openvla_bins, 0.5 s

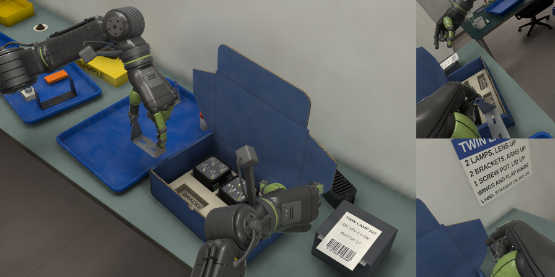R 145 83 964, 3 -16 99, 100 1 -3, 46, tips 15 5 125, 15 88 125, 6 43 74, -10 40 66, -21 39 59. L -124 -14 1128, -11 78 61, -71 -50 51, 50, tips 15 -2 125, 15 -90 126, 6 -45 62, -10 -43 56, -22 -42 51. Base. Camera 913, 1 -73 -68

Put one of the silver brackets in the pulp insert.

128 128 128 129 128 128 123 128 128 128 128 128 128 128 128 128 128 128 128 128 128 128 128 128 127 128 128 128 94 127 128 128 128 128 128 128 128 128 128 128 128 128 128 128 158 69 120
